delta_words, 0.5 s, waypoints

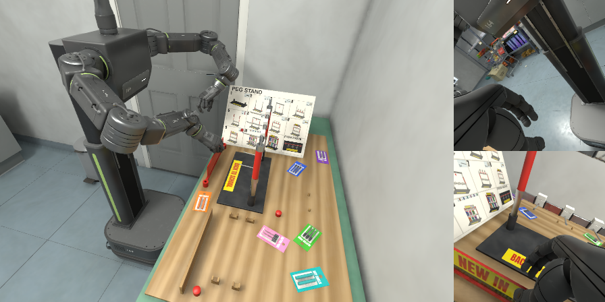R -29 592 795, 9 94 33, 96 0 -27, 22, tips 13 22 104, 20 56 105, 5 56 105, -8 34 56, -18 33 50. L -82 494 965, -8 100 -5, 87 9 49, 21, tips 12 -23 105, 20 -57 106, 5 -57 105, -8 -34 55, -18 -33 50. Base. Camera 706, 2 60 80, 100 -4 0

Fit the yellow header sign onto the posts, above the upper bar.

R right 3 down 29 away 12 close 16t500508499i499497499m500495499r500500499l500500500 L right 0 close 1t500500500i500500500m500501500r500500500l500500500 B500500500
